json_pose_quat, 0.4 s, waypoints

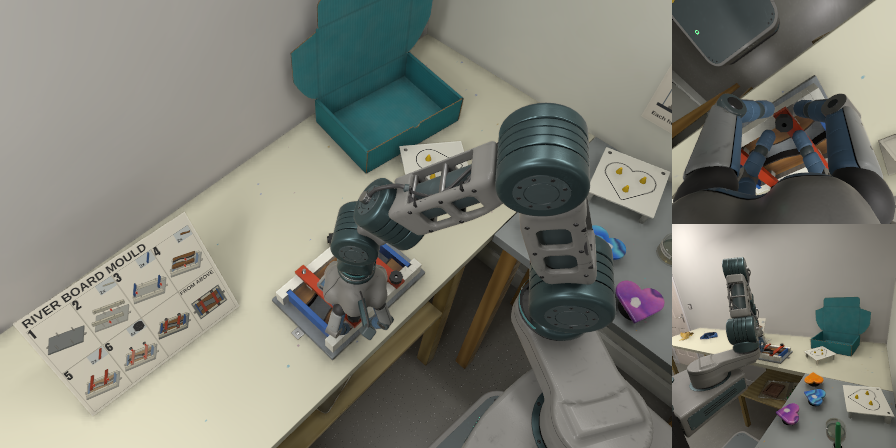R 448 115 68, 0 0 -100, 97 25 0, 42, tips 0 -30 157, 31 0 158, 0 31 157, -31 0 158. Base. Camera 111 435 1049, 43 -35 -83, -65 -76 -1
{"arm": {"position": [0.448, 0.115, 0.068], "rotation": [0.001, -0.611, -0.791, -0.001], "gripper": 0.042, "thumb": [0.000, -0.030, 0.157], "index": [0.031, 0.000, 0.158], "middle": [0.000, 0.031, 0.157], "ring": [-0.031, 0.000, 0.158]}, "base": [0.000, 0.000, 0.000]}

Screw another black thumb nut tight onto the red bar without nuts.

{"arm": {"position": [0.448, 0.115, 0.069], "rotation": [0.001, -0.228, -0.974, -0.001], "gripper": 0.043, "thumb": [0.000, -0.031, 0.157]}}
